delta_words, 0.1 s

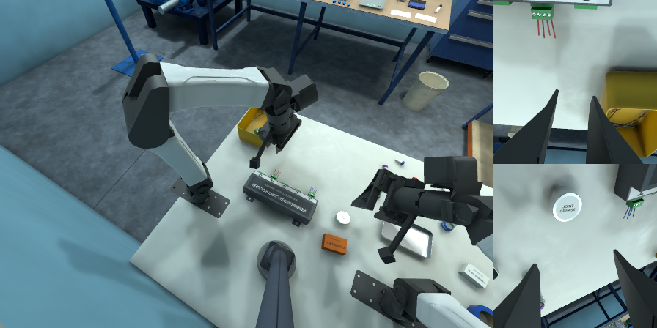R 320 534 186, -19 85 49, -88 -37 29, 75. L 83 527 385, 21 94 27, -77 -1 63, 33. Camera 631, 0 85 53, 100 0 0

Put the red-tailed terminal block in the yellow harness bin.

R right 0 L right 7 down 19 near 35 tipaway 1 ccw 6 tipright 1
